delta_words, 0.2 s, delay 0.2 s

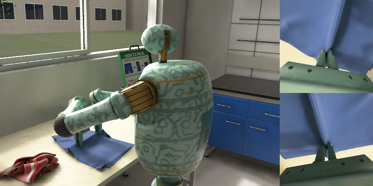R -220 635 1437, 0 100 -1, -89 0 46, 10. L -298 635 1292, 0 100 0, 89 1 -46, 10. Base. Camera 684, 1 27 96, 100 -3 0

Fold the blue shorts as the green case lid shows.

R up 42 away 1 tipaway 0 close 5 L up 42 tipaway 0 close 4 B500500500
